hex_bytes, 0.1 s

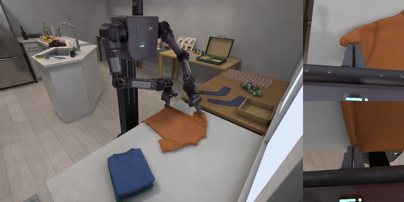R 154 657 1049, 11 99 11, -70 15 -70, 3. L 377 627 903, 46 82 -35, -70 9 -71, 3. Base. Camera 691, 1 51 86, 100 -2 0

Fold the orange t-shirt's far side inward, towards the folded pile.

7FA81C7DB8597FB7FCF5B8368597B982E80381AF56800800800
